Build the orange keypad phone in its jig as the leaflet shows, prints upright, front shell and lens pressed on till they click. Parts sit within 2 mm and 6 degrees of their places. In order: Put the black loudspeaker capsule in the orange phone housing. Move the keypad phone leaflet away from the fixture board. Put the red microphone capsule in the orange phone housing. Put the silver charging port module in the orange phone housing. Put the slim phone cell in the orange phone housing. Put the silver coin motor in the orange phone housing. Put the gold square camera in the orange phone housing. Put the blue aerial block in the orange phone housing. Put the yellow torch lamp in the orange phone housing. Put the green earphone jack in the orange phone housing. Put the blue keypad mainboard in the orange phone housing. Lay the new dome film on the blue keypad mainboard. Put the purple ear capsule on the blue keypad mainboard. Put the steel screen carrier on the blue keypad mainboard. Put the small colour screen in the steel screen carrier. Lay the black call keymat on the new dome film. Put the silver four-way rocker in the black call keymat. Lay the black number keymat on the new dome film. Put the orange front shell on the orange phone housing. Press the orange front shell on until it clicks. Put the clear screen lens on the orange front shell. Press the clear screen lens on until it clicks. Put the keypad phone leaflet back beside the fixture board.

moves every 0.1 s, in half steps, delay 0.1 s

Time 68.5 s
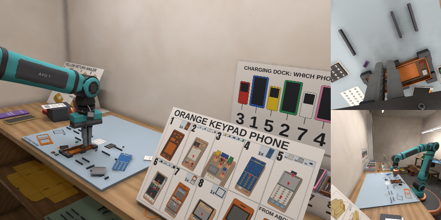C516 R428612490499600500421500439016

R657498477498560499500
R659498477499560497500
R657498477499560497500
R657500477499560497500
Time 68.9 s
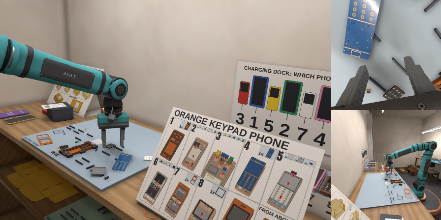C516 R454612487499600500405499469056

R653504477498556498500
R632512482500544498500
R605520486500532498500
R564516489
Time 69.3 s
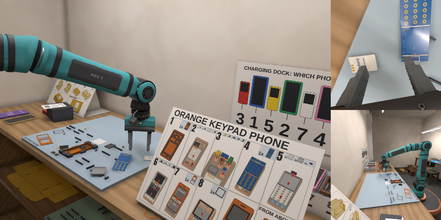C516 R479613484499600500400499501056

hold
hold
R500498500
hold
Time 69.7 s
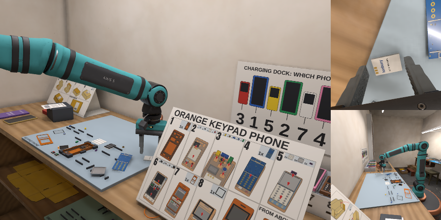C516 R487615483499600500400499509056

hold
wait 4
R496508500
R496520498
R498528498
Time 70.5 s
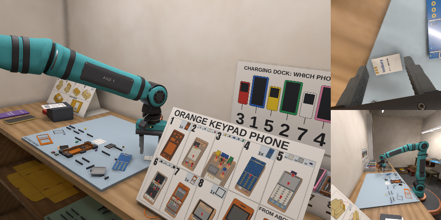C516 R487615483500600500400500508056

R498530498
R498522500
R498516500
hold
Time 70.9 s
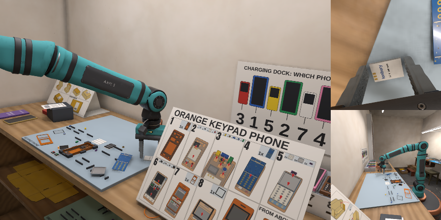C516 R487620483500600500400500508056

hold
hold
R498498498500500500496
hold
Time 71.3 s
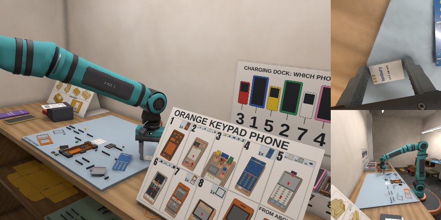C516 R487621483500600500400500508056

R498498500500500500496
hold
R498498500500500498496
hold
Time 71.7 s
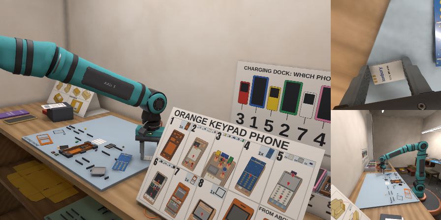C516 R487622483500600500400500508050

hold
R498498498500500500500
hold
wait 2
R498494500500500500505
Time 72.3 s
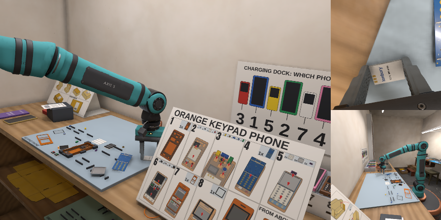C516 R487622483500600500400500508049

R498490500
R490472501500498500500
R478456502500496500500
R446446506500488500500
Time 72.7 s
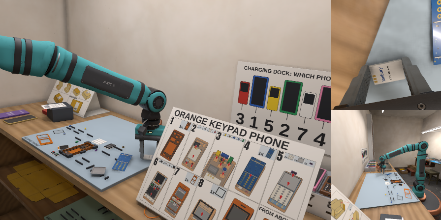C516 R487619483500600500400500508049

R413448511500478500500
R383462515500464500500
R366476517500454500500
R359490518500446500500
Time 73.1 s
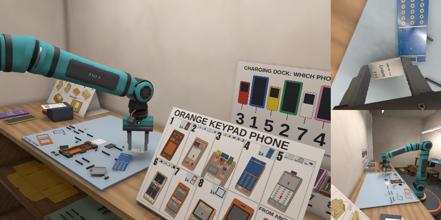C516 R472612485501600500400501494046

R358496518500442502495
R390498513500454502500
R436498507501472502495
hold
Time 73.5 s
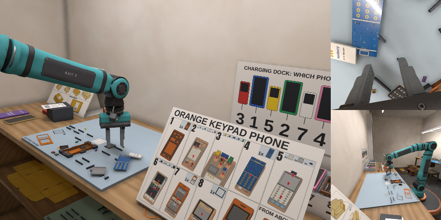C516 R451611488501600499406501465034

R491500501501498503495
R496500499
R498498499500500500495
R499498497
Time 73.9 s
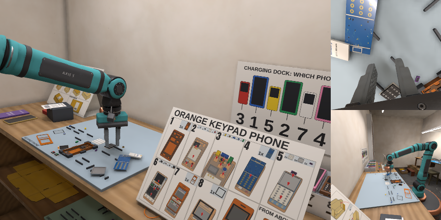C516 R450611488500600500407500463024

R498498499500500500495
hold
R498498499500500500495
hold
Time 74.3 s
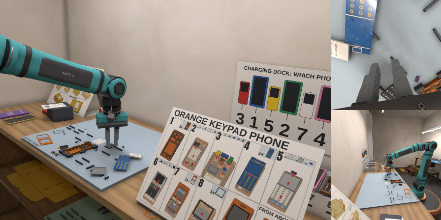C516 R450611488500600500407500463014

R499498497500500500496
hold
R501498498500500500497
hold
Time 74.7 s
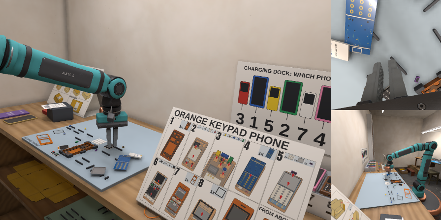C516 R450611488500600500407500463004

R511498500504506501540
R540500503511520504540
R571504506520540510540
R591508507527560518521
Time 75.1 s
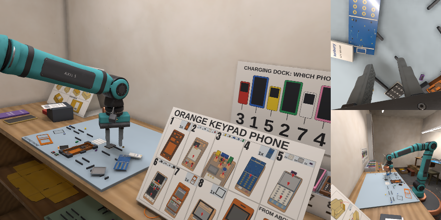C516 R453611488498600503405500468044

R598510508531568524500
R593510506526560522500
R578508505519544516500
R550502502512524508500
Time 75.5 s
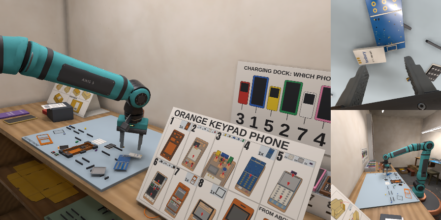C516 R469613490490597521401489503057

hold
hold
hold
hold
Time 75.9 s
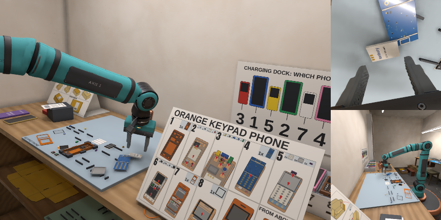C516 R474614490489596525401487509057

R497510506
R495520511
R495528513
R495528507
R494522503
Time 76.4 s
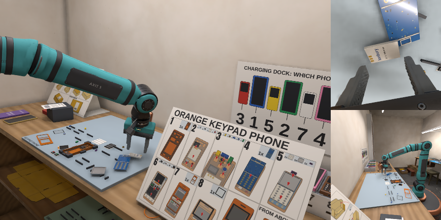C516 R473617492489596525401487509057

R496514500
R498508500
R498504498
hold
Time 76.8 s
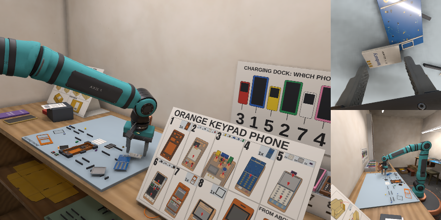C516 R473620492490596525401487509057

R498498498
R498498498500500500496
hold
R498498500500500500496
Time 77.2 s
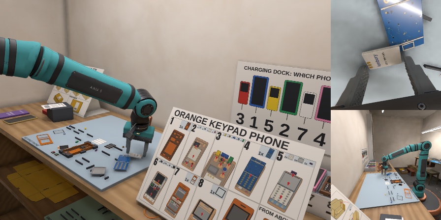C516 R473620492489596525401487509053

hold
R498496500500500498496
hold
hold
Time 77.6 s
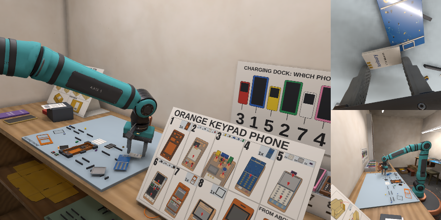C516 R473620492490596525401487509050

hold
hold
R500496498500500500505
R498490498
